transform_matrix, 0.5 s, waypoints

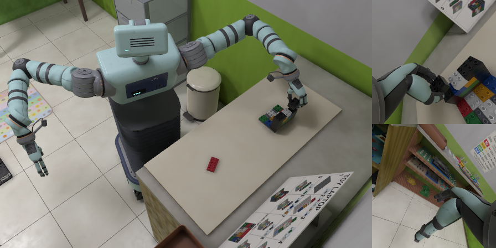R 264 -498 824, 0 0 -100, 100 0 0, 81, tips 13 -10 103, 18 89 104, 3 90 105. L 476 535 940, 2 9 -100, -95 -30 -5, 26, tips 13 -20 104, 19 -59 105, 5 -59 105. Base. Camera 1049 -216 1892, -55 24 -80, 40 91 0
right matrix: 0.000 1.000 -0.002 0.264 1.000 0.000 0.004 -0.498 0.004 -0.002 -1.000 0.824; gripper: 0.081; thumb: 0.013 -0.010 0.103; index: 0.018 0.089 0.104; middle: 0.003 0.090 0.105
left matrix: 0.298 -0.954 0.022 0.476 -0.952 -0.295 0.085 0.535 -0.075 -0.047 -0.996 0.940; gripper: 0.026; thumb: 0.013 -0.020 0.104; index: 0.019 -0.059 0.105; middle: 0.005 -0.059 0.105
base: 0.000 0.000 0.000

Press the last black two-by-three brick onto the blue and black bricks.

right matrix: 0.000 1.000 -0.003 0.264 1.000 0.000 0.005 -0.498 0.005 -0.003 -1.000 0.823
left matrix: 0.233 -0.972 0.026 0.474 -0.969 -0.231 0.084 0.539 -0.075 -0.045 -0.996 0.919; gripper: 0.011; thumb: 0.014 -0.043 0.097; index: 0.018 -0.048 0.102; middle: 0.005 -0.047 0.101
